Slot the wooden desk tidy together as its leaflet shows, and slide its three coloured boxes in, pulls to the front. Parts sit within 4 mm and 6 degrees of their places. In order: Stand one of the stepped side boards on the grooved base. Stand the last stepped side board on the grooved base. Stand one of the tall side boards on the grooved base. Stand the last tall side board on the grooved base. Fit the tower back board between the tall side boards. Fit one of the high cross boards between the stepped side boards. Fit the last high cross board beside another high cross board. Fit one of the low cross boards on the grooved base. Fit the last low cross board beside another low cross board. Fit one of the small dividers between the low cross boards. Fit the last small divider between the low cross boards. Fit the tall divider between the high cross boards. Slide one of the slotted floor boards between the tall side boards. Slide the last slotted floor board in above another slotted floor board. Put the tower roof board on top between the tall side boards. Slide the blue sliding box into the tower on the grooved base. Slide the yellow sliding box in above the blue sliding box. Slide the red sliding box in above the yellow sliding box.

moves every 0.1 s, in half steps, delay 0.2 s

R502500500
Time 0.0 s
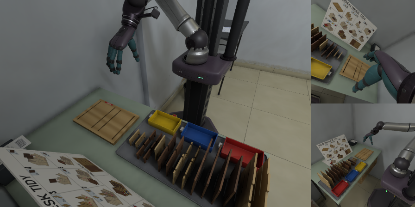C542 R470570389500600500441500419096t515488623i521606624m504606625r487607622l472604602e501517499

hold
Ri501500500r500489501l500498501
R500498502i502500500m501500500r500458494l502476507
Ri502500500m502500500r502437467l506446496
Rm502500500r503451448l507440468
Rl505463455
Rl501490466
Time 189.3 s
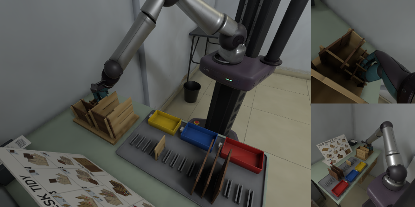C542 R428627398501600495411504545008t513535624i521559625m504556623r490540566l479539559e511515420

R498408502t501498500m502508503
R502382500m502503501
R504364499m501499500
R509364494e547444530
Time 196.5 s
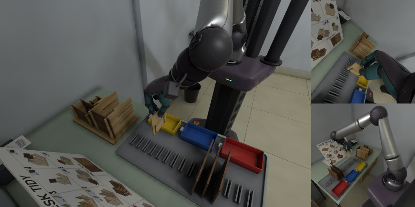C542 R499581332500600500416500554000t515541624i522556625m504556624r490540566l479539559e546490395

hold
R480498514
R456498527
R425498545500500502500
R403500558500498502500
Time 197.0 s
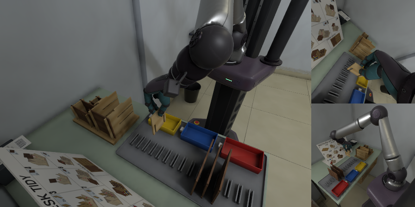C542 R497581332500600500416500554000t515541624i522556625m504556624r490540566l479539559e546490396

R393500566e470504532
R387500569
R386498571498498502500
R385498570
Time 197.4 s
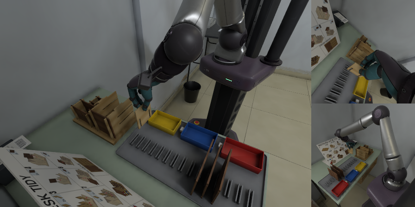C542 R482581341500600501415499553000t515541624i522556625m504556624r490540566l479539559e542490401

R385498570
R385498570500498502500e458520527
R385498570500498502500e454524527
R385498570
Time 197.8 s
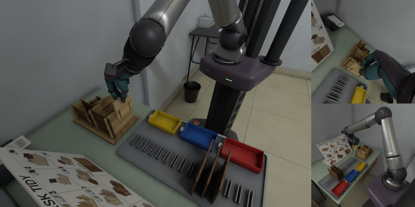C542 R463581352499600500415499552000t515541624i522556625m504556624r490540566l479539559e536492405

R385500570498498502500
R385498570498496502500
R385498570
R387498569e446544525
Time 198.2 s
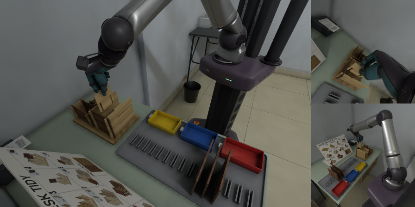C542 R444581363499600500414499551000t515541624i522556625m504556624r490540566l479539559e528497409

R387502569500498502500e443552523
R389508569e443560521
R404534560499498504500
R424562548
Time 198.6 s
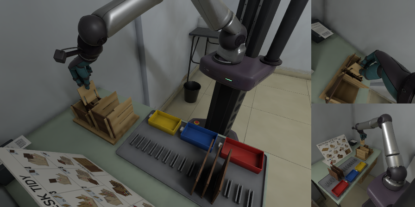C542 R425581374498600500413499550000t515541624i522556625m504556624r490540566l479539559e519505413

R453576530t499503498i499494498m501495498
R476572515t500505498
R493548505t500508496m501494497
Rt501513495i499494498m500494497
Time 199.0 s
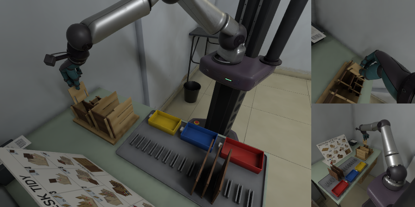C542 R413590381497600500413498549001t515539624i522555625m504555624r490540566l479539559e513514413

Rt501515495
Rt500513495
hold
hold
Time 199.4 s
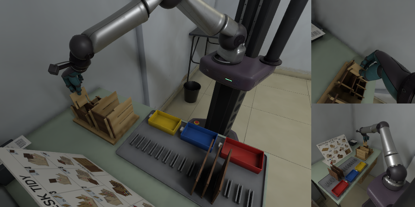C542 R412595382497600499413497549000t515540624i521555625m504554623r490540566l479539559e512515413

hold
hold
R504498499
hold
hold
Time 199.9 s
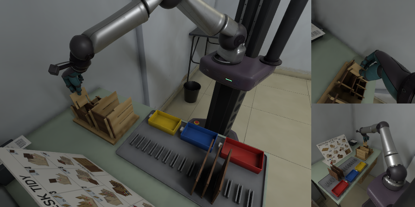C542 R412595382497600500413497549000t515540624i521555625m504554623r490540566l479539559e512515413

hold
R502502502500496502500
R502508502498494502500
R502518502499492504500
R502530502
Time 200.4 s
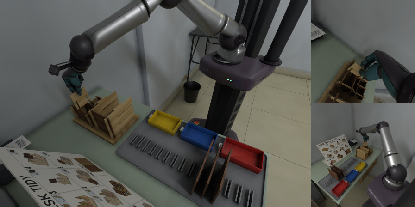C542 R412595381496600500413497549000t515540624i521555625m504554623r490540566l479539559e512515413

R502542502498496502500
R502548502
R502544500e488522500
R502536502
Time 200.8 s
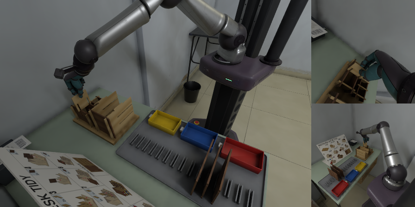C542 R412601381495600499411496546000t515540624i521555625m504554623r490540566l479539559e512516413

R502522502
R502510502
hold
hold
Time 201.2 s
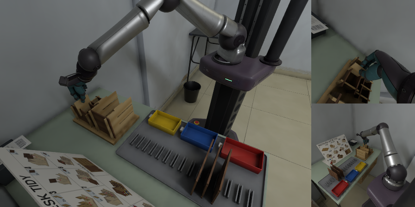C542 R412607382495600498411496545000t515540624i521555625m504554623r490540566l479539559e510518413

hold
R500502502
R498504502
R498506502
hold
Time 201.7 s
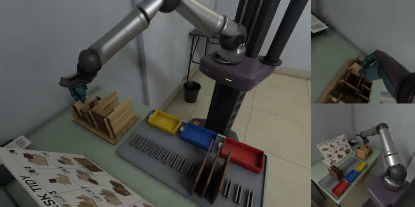C542 R412607382495600498411496546000t515540624i521555625m504554623r490540566l479539559e510518413

hold
R504500499
R506500501
R508500500
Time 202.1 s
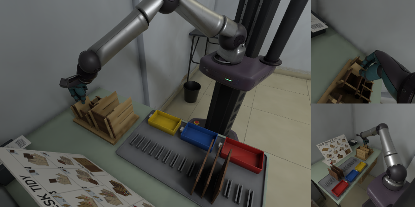C542 R412608382495600498411496546000t515540624i521555625m504554623r490540566l479539559e510519413

hold
hold
R500502502
R496502501
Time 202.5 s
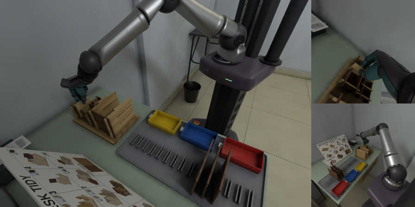C542 R413608381495600498411496546000t515540624i521555625m504554623r490540566l479539559e510518413

hold
R500504502
hold
hold
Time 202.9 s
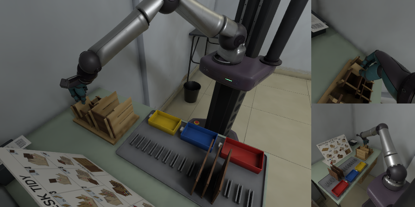C542 R412608381495600498411496545000t515539624i521555625m504554623r490540566l479539559e510519413

hold
R502502502
R502500502
hold
R504500499
hold
R504502497
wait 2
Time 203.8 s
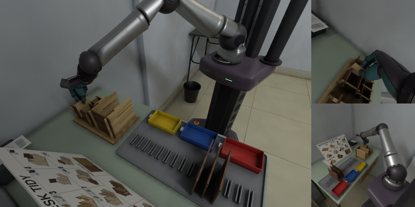C542 R412608381495600498411496546000t515539624i521555625m504554623r490540566l479539559e510519413

hold
R502498502
R502500502
hold
R500500502
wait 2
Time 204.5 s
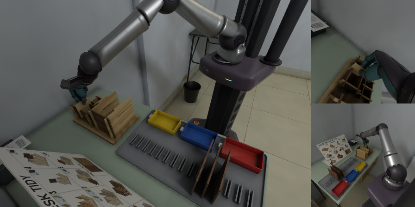C542 R412609381495600498411496546000t515539624i521555625m504554623r490540566l479539559e510519412

R502498502
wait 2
R502516502
R500532502498500498500
R500544502
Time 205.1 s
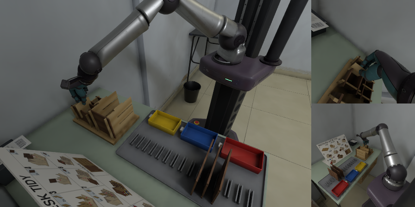C542 R412609381495600498411496546000t515539624i521555625m504554623r490540566l479539559e510519412

R501544504
R503534504
R502522502
hold
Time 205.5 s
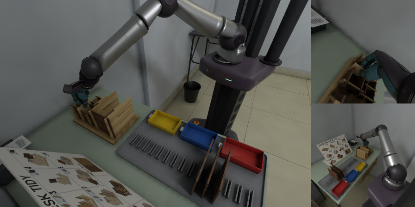C542 R412616382496600497411497546000t515539624i521555625m504554623r490540566l479539559e508523412

hold
hold
Rt498495500i500503500m500503500
Rt498496499
Rt499497499i499503500m501503500
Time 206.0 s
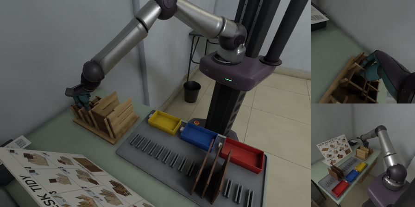C542 R412618382495600497411497546000t515539624i521555625m504554623r490540566l479539559e508523411

Rt499497500i499503500m500503500
Rt499498501i500503500m500504501
Rt499499501
Rm500502502
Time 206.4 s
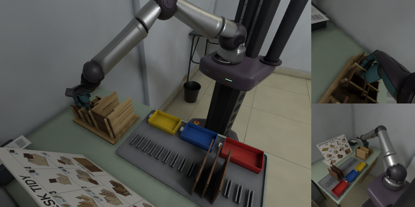C542 R412618382496600497411497546009t513535623i520559625m504558623r490540566l479539559e508524411

hold
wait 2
R502500500e505498483
Re513494463
Re520492445
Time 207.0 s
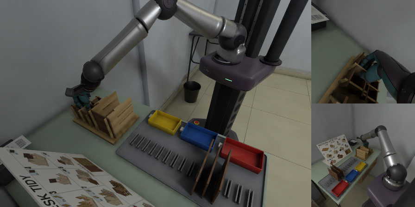C542 R412618382496600497411497546012t512534624i521561625m504561625r490540566l479539559e508523411

Re523494438
Re524498436
Re524502438
R502496502e523506438
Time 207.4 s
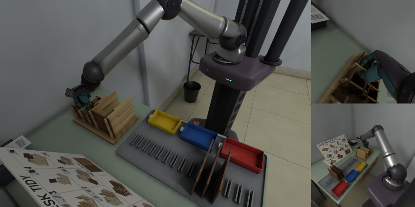C542 R412618382496600497411497546012t512534624i521561625m504561625r490540566l479539559e511522402

Re523510440
Re521514443
Re520518445
Re520520447
